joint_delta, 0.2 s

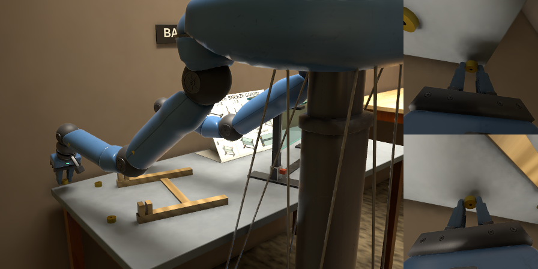R joints -17 48 58 2 -91 -11, 712 -7 59, 23 11 -97, -49 87 -1, 26. L joints 14 42 60 7 -74 -15, 763 355 40, 50 0 -87, 1 100 0, 27. Torso joints 500. Base. Camera -560 744 532, 76 -60 -25, -63 -78 -2

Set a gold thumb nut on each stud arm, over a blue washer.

R515538500478443479474 L494499532501469500473 B500500500
